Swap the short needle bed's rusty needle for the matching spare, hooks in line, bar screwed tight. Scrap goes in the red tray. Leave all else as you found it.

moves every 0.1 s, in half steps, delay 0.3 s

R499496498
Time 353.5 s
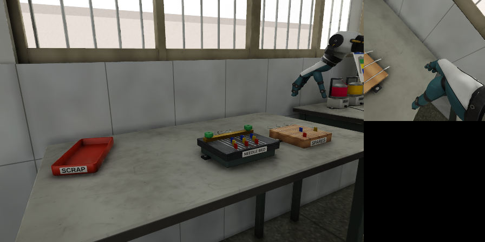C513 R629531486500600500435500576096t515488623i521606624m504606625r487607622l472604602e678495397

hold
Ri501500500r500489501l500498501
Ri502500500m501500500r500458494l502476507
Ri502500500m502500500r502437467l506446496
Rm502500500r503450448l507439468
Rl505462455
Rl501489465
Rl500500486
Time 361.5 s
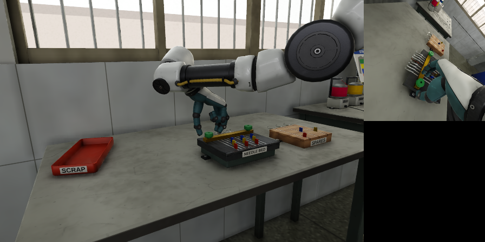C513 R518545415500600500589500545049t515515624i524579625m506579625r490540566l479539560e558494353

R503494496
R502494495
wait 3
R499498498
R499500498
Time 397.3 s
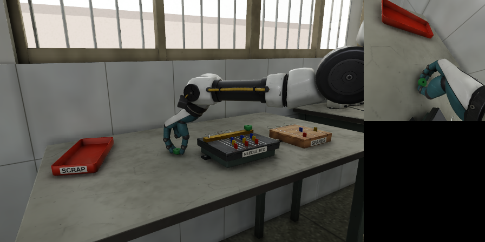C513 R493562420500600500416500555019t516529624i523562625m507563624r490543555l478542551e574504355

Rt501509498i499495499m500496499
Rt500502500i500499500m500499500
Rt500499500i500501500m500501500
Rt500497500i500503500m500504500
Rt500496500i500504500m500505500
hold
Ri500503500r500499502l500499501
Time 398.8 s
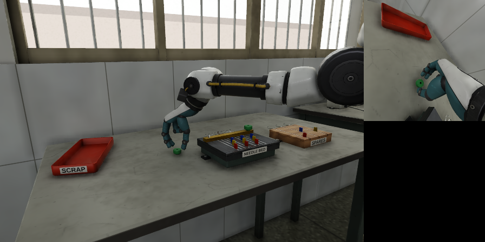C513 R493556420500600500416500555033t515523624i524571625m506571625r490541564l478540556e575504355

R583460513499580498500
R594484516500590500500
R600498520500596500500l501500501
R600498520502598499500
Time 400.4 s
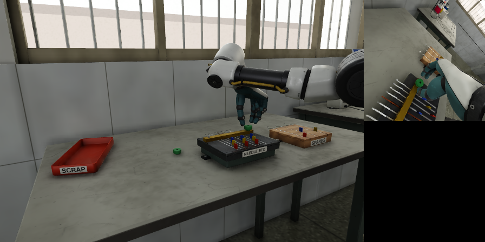C513 R553544433500600500585500553034t515522624i524571625m506571625r490540566l479540559e588506363

R501498497t501516496i499493498m500494498r500500497l500500497
Rt502523493i499489497m499489497
Rr500500497l501500497
Rt502520493i499491497r500500497l501501498
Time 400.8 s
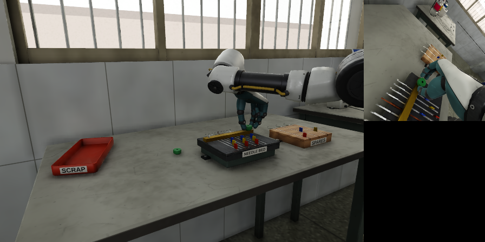C513 R553547433500600500585500552026t515527624i524568625m506569625r490540566l479540559e588506363

Ri499490498m500494498l501501498
Rr500500497l500500498
Rl500500498
Rt503520493r500501497l500500498
hold
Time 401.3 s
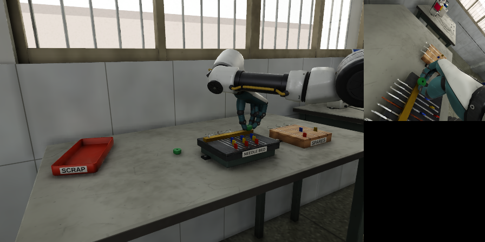C513 R553547432500600500585500552018t515530624i524564625m506563624r490540561l479540555e588506363

R502496499500492500500i498491497l500501498
R503496501500480500500r499501498
R503498501500454500500
R503498501500424500500
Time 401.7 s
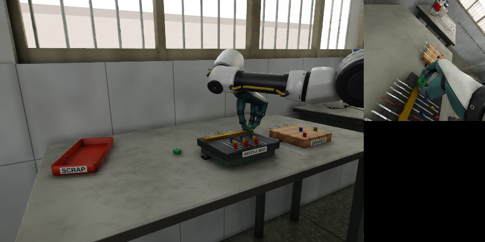C513 R553547432500600500585500552018t515530624i524564625m506563624r490541558l479540552e588506363

R503496501501400502500r500502499
R503496501501386502500
R502498499503380501500
R500498500502378499500
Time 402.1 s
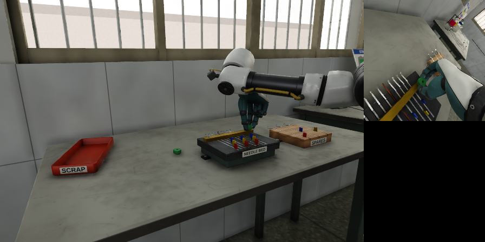C513 R553547433500600499560500580018t515530624i523564625m506563624r490542556l478541551e596509360

R500496500500378500500
R499496498500376500500
R499496498501384502500
R498496497501396502500t500520494i499489497
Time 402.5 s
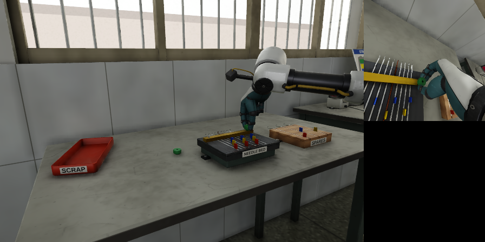C513 R553547433501600500483500599018t516530624i523565625m506562624r490543556l478541551e620509361

R498496497498404501500
R498498497498410501500
R498498497498418501500
R498498497500420500500
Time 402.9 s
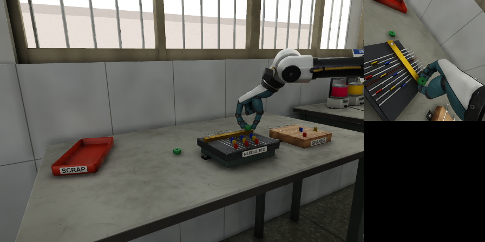C513 R553547433501600500419500559018t516531624i523565625m506564624r490543556l478541551e640495375

R498498497500422500500
R500498496500422500500
R500498496498418501500
R500498496498408501500
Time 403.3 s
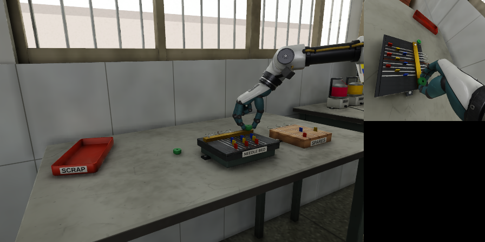C513 R553547433501600500401501512018t514532624i524565625m506564624r490543556l478541551e641485386

R500498496500398500500
R500498496500394500500
R500496496499394498500t504517494i498490497
R501496493499416498500t502508498i499495499m500497499
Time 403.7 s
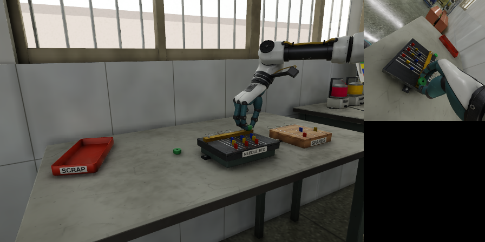C513 R553547433500600500415500448018t513532624i524565625m506564624r490543556l478541551e628486390

R501496493501444497500t500499500i500501500m500501500
R503496494501478497500t499499500i501503500m500504500
R504496495502508499500t499497499i501505500m500506500
R505498497502546499500t499499499i500503500m500503500
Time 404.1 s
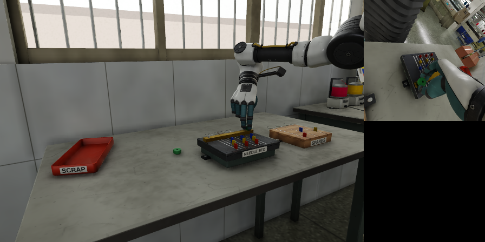C513 R553547433499600499463499407019t514529624i523565625m506563624r490543556l478541551e602487391

R504498500502580499500
R504498500502600499500
R503496498502608499500t501499500r500499501l500500501
R501496497500604500500t501498501m500501501r500498504l500500503
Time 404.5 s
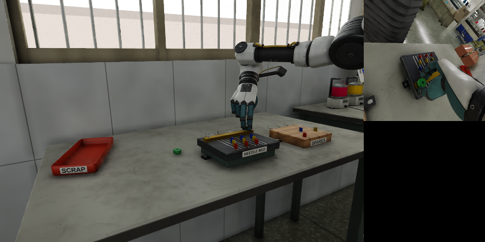C513 R553547433500600500451500413028t513526624i524569625m506568624r490543556l478541551e603488391

R498494497501594502500t502498501i500501500r500499503l500499503
R498496497501586502500
R498496497501582502500r500500502l500500502
R499496498501578502500l500500502
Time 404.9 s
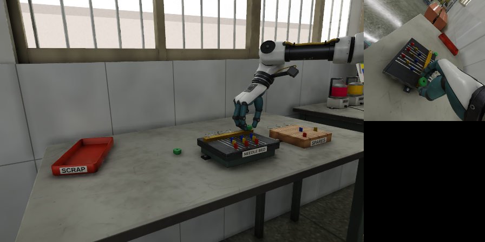C513 R554547433501600500406501466029t514525624i523569625m506569625r490542558l478541553e628486389

R496496497501578502500m500501500r500497504
R496498497501580502500r500498504l501498503
R496498497503586501500l501498503
R499498498502592499500r500500502l501499503
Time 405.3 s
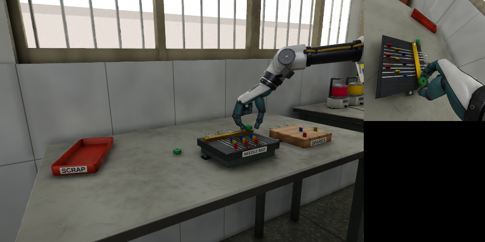C513 R554547433501600500402501521030t515524624i523570625m506569625r490542561l478541555e641484385

R499498498502604499500r500500502
R497498499500612500500
R497498499500618500500r500501501
R497498499499620498500
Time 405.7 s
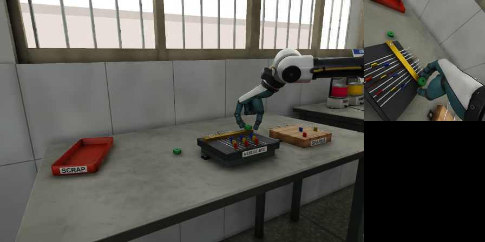C513 R553547433500600500426500567031t515524624i523570625m506570625r490540564l479539558e640495374

R498498497501622497500
R498498497501622497500
R498498497499616498500
R498496497499608498500t500504500i500497500m500497500
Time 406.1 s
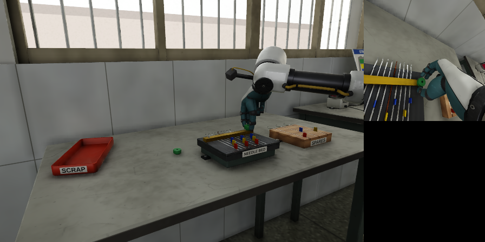C513 R553547433499600500507500600031t515524624i523570625m506570625r490540566l479539559e620509361

R498496497498582497500t500505500i500490500m500490500
R498496497499554498500t500505500
R501496497499518498500t501500500i500495500m500495500
R501496497500486500500t501504499i500499499m500500499
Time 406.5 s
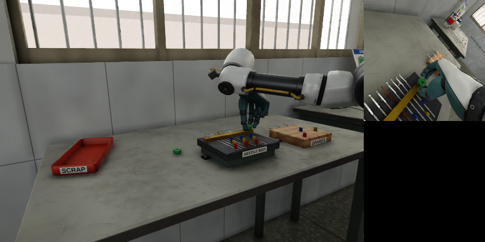C513 R553547433499600501569500572029t515525624i523569625m506570625r490540566l479539559e596509360

R501498497498450501500t502513496i499496498m500497498r500500498l500500499
R501498497500420500500t503522494i498491497m500493497r500500497l500500497
R501496497500396500500t503523492i498488496m500491496r500500497l501500497
R502496499500384500500t502522493r500500497
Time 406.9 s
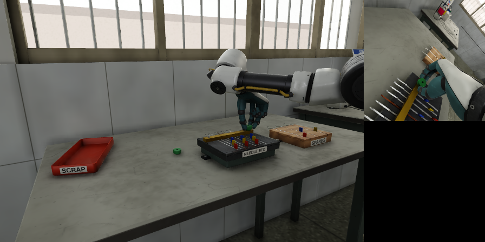C513 R553547433500600500579500561021t514527624i524564625m506563625r490540566l479539559e590507362

R502496499500380500500i498487496m500491496r500500497l501501498
R501496497500378500500r500500497l501500498
R499496498501380502500r500500497l500500498
R501496497501382502500t500521493r500500497l500500498
